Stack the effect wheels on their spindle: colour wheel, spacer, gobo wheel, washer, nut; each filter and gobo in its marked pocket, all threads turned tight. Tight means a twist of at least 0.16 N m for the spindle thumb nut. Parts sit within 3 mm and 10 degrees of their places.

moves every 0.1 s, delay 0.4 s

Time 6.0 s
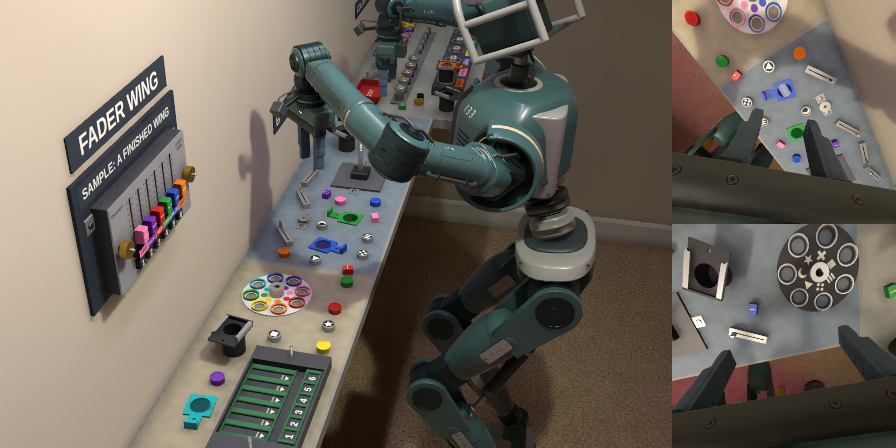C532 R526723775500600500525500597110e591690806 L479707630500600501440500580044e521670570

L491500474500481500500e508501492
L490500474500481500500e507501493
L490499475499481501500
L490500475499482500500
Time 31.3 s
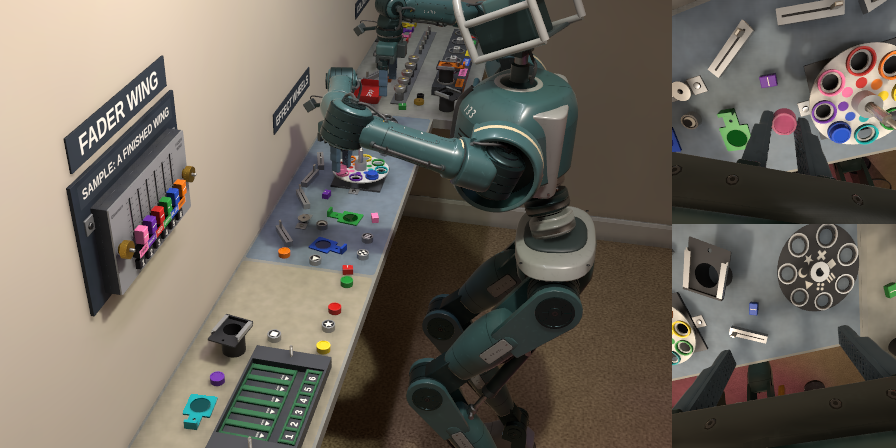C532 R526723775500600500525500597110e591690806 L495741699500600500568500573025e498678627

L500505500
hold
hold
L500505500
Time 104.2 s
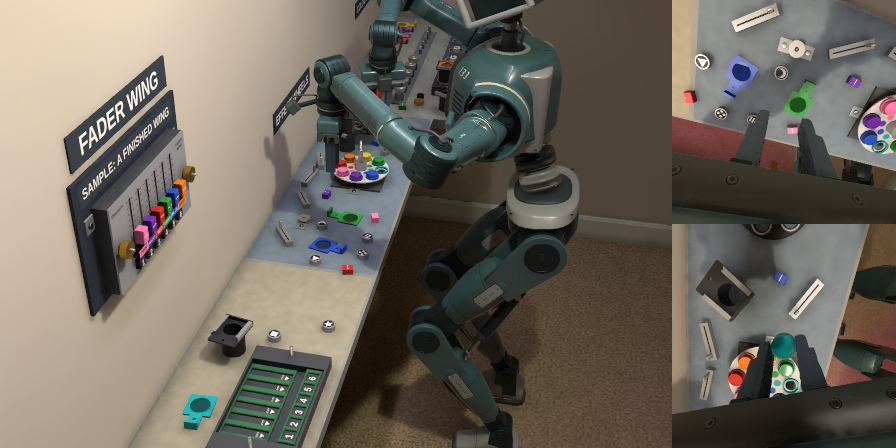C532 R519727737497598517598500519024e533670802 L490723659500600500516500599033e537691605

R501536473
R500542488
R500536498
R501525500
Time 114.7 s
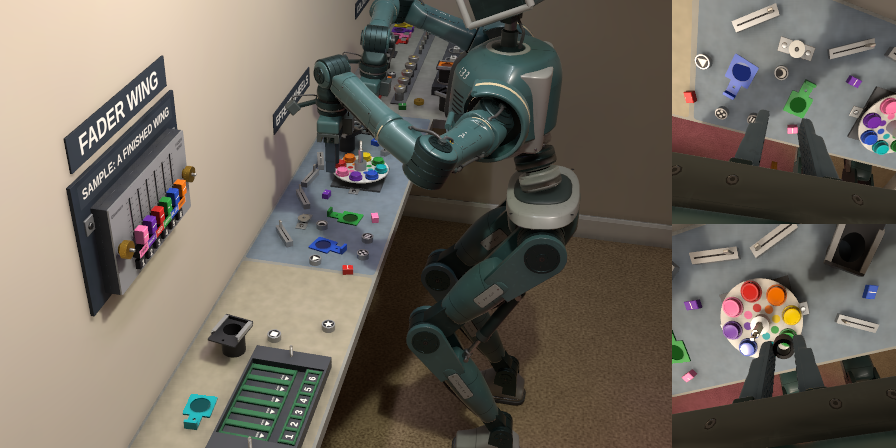C532 R509727721492600502525500597021e529676793 L490723659500600500516500599033e537691605

hold
hold
hold
hold
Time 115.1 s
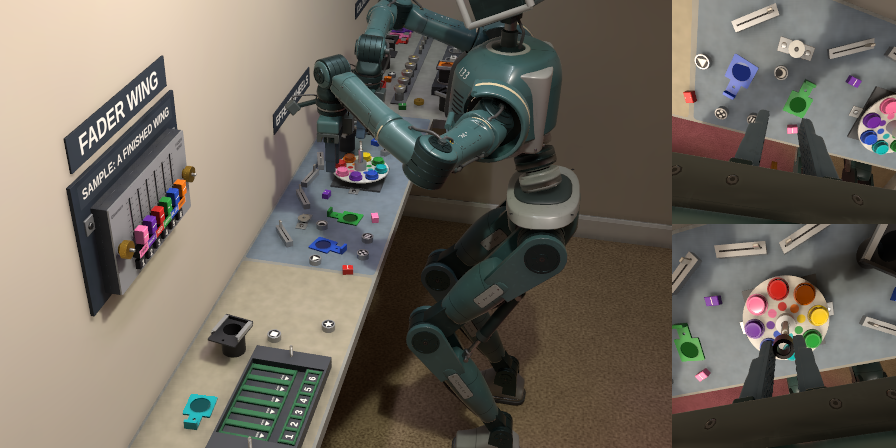C532 R507730716491600502523500597021e528677788 L490723659500600500516500599033e537691605

R499500501
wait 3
R501504500
R501509501
R501512501
R501513500
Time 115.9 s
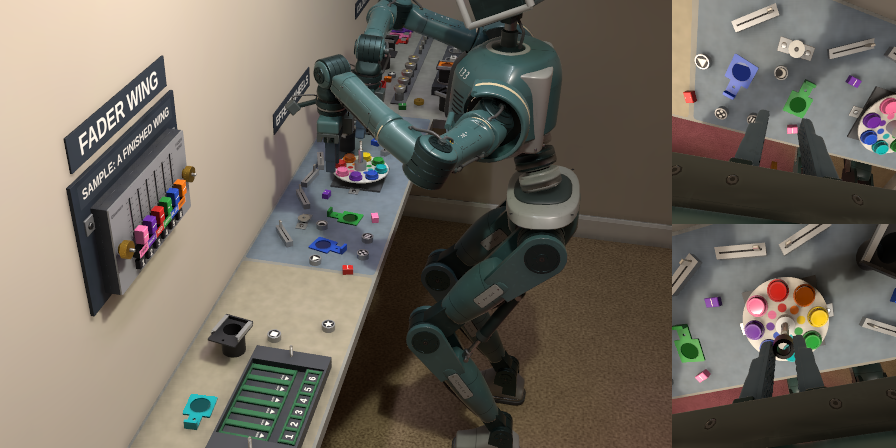C532 R507730717491600502523500597021e528677788 L490723659500600500516500599033e537691605

R501514500
R500515500
R499515500
R500516500
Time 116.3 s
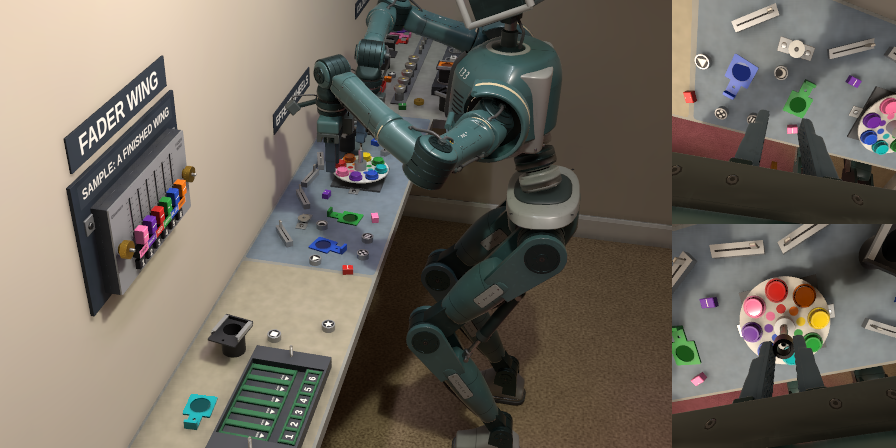C532 R507734717491600502523500597021e527679789 L490723659500600500516500599033e537691605

R500518500
R500518500
R500514500
R500509500
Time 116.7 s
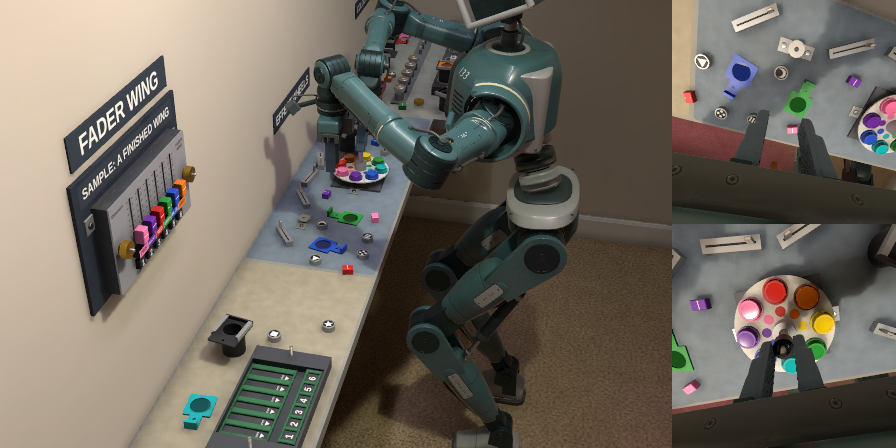C532 R507740717491600502523500597021e526682789 L490723659500600500516500599033e537691605

R500504500
hold
hold
R500500500500499499511
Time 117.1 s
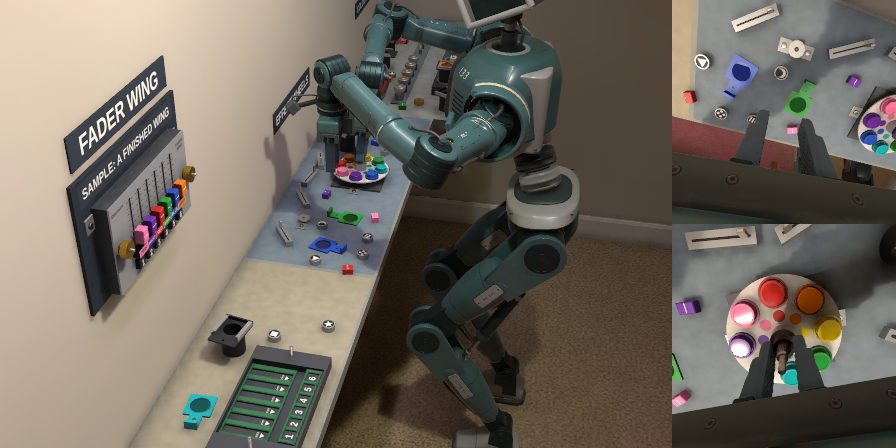C532 R507746717491600502523500597021e526685789 L490723659500600500516500599033e537691605

hold
hold
R500499500
R500498500
R500491500
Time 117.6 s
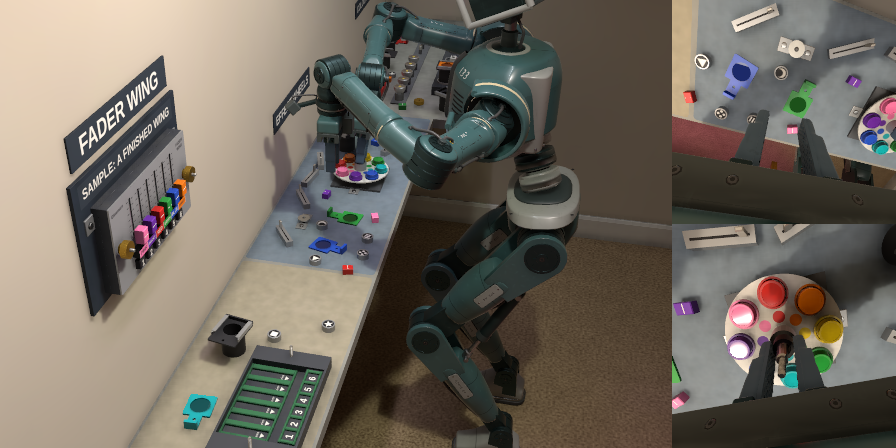C532 R507747717491600502523500597024e526685789 L490723659500600500516500599033e537691605

R500481500
R500467500
R500459504500500500512
R502466519500497500500
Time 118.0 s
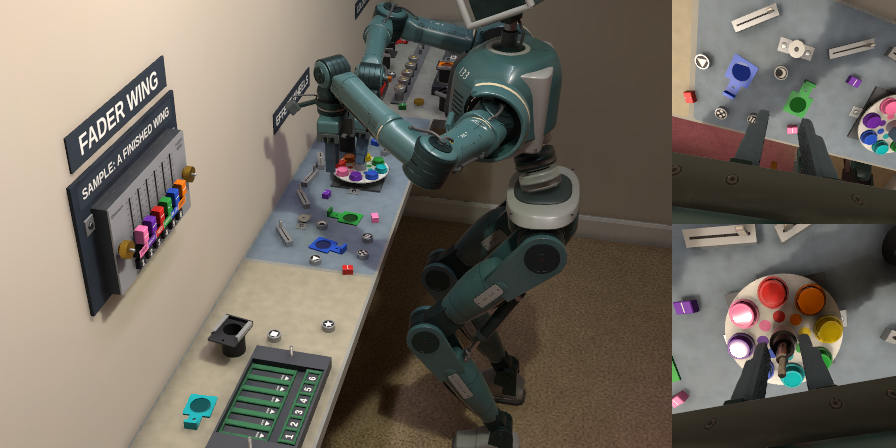C532 R507746717492600502522500597032e526684789 L490723659500600500516500599033e537691605

R504480537500493499500
R506491549500491498500
R506497553500490498500
R507500553500490498500
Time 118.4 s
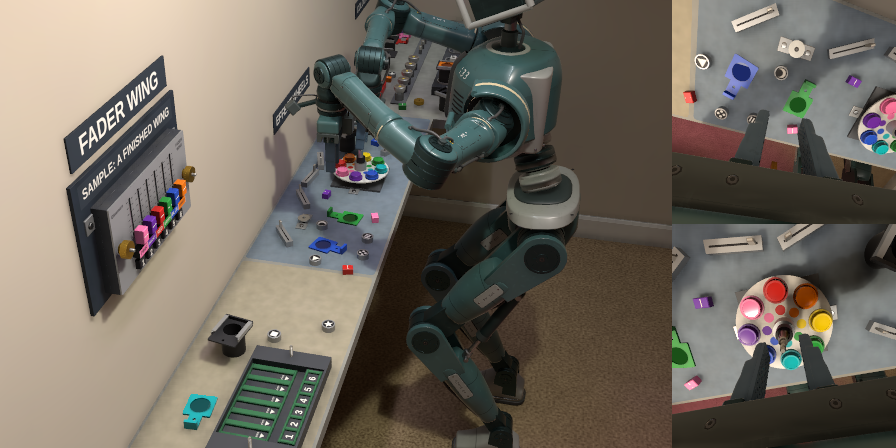C532 R507734717492600502522500598037e527679789 L490723659500600500516500599033e537691605

R507501553500490498500e519505549
R507501553501490498500
R507500554501489498500
R507500553500489498500
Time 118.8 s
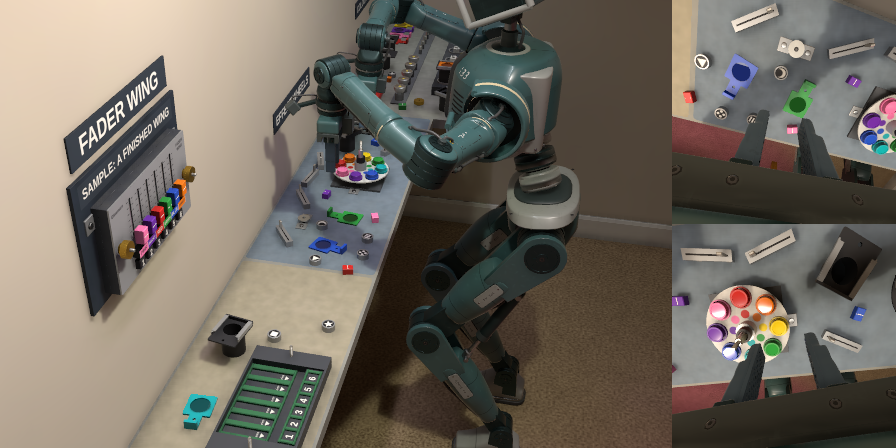C532 R510729738493600500509500600044e533680813 L490723659500600500516500599033e537691605

R506500554500490498500
R507500554501490498500
R507501553501490498500
R506505550501489498500e534510529
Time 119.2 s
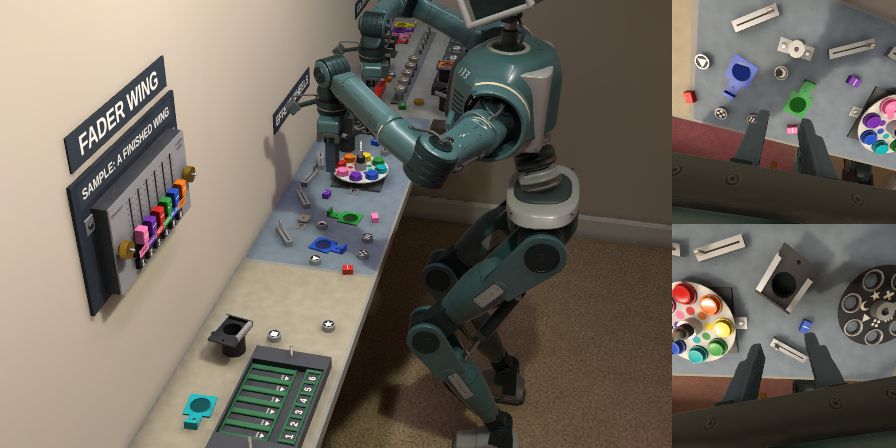C532 R513729757495600500496500600044e540682827 L490723659500600500516500599033e537691605

R505511546500490498500e532511524
R504524534500493498500
R503535520
R502533509
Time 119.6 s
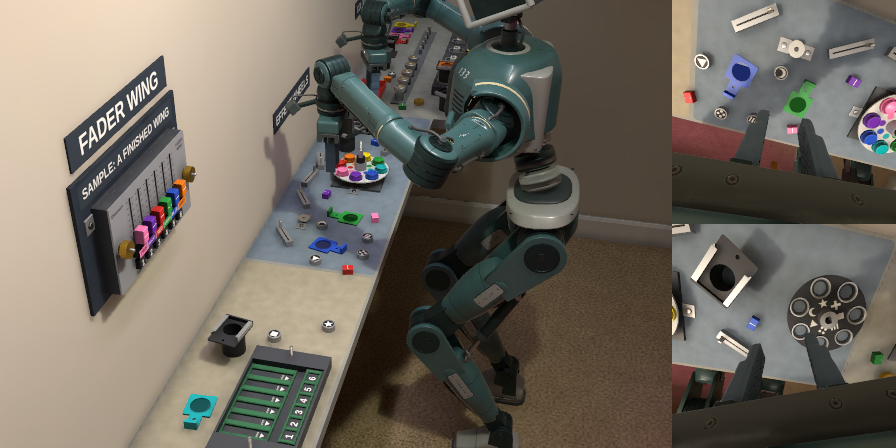C532 R516729780498600500481500598044e554687844 L490723659500600500516500599033e537691605

R501523503
R500511500
hold
hold
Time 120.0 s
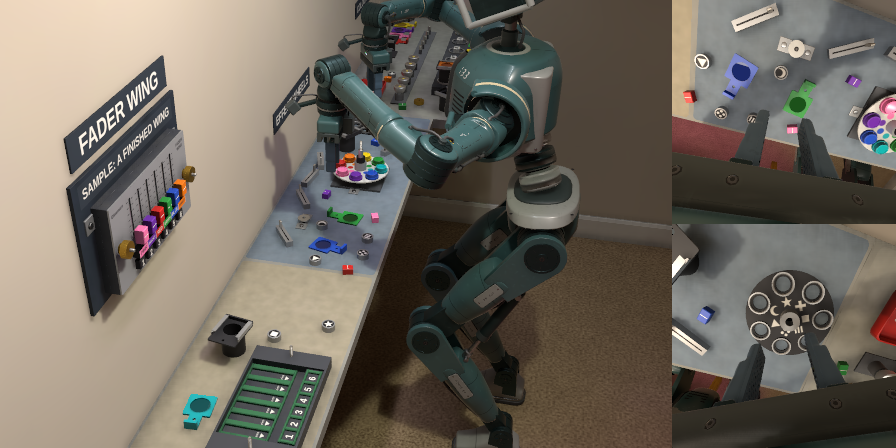C532 R518738794501600499471501596044e565694852 L490723659500600500516500599033e537691605

R500500500
R500501500
R499509501
R498518502
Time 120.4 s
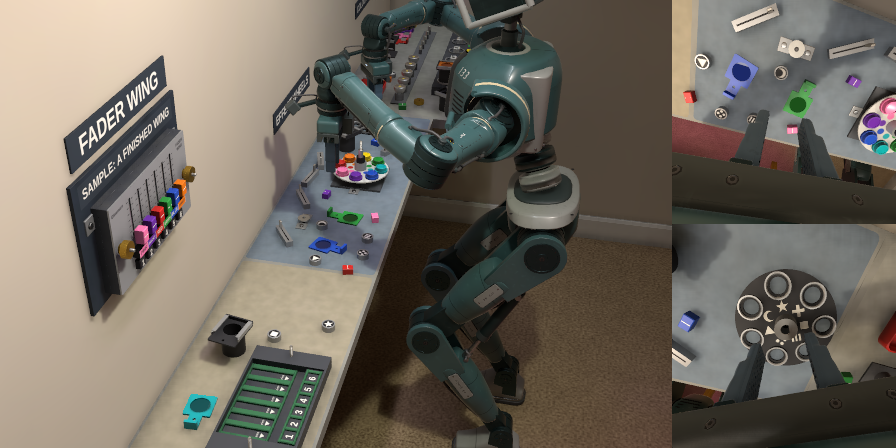C532 R518744795500600500471500596044e566696852 L490723659500600500516500599033e537691605

R499526502
R500528501
R500523500
R500515500
R500508500
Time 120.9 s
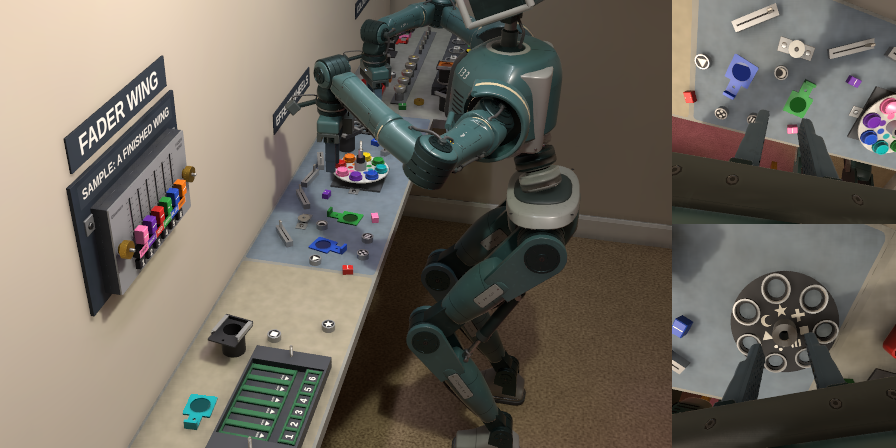C532 R517749796501600500471500596044e566698852 L490723659500600500516500599033e537691605

hold
hold
R500499500500500501475
hold
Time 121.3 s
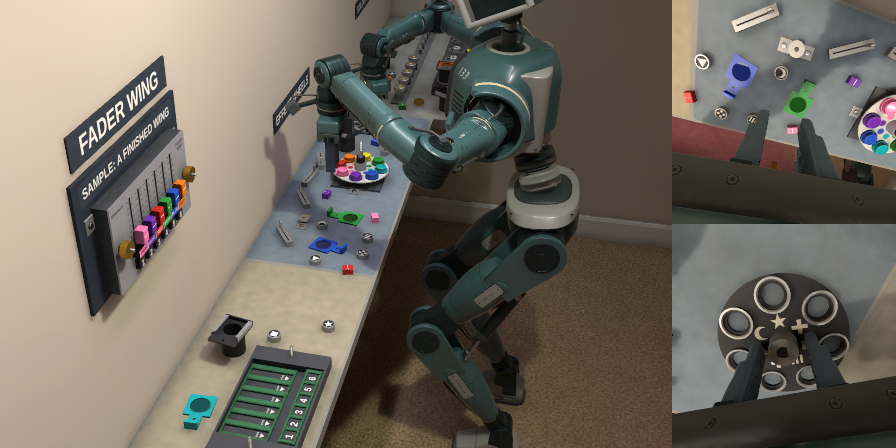C532 R517758796501600500471500596044e566702853 L490723659500600500516500599033e537691605

hold
hold
hold
hold
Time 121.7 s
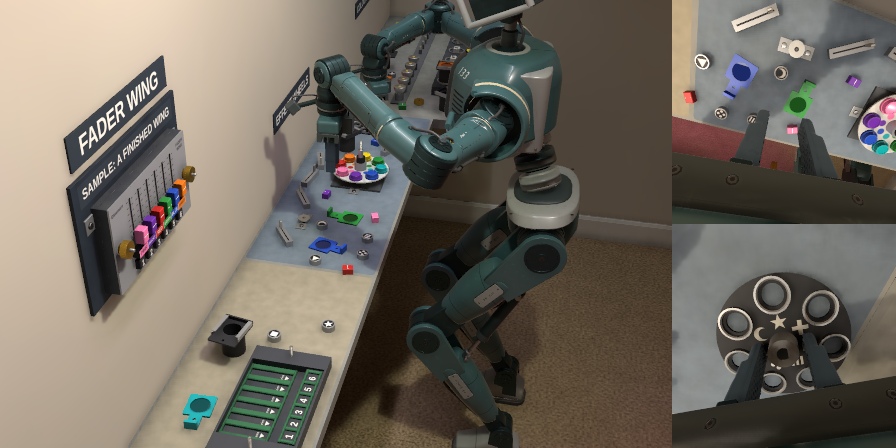C532 R517758796500600500471500596036e566702853 L490723659500600500516500599033e537691605

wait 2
R500492500e499494499
R500482500e500488499
R499468500
R499458499
R498449497
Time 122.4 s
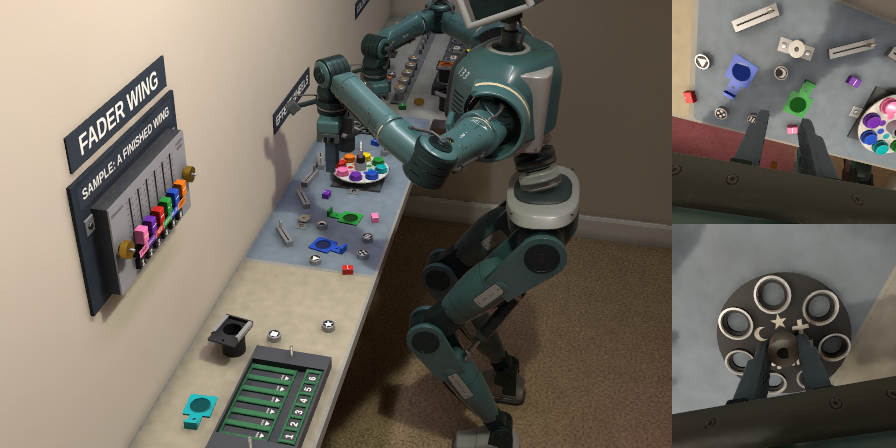C532 R517758796500600500471500596028e566702853 L490723659500600500516500599033e537691605

R499451493
R498460480501505499500
R497472466501510499500
R495486455500512500500e469481475
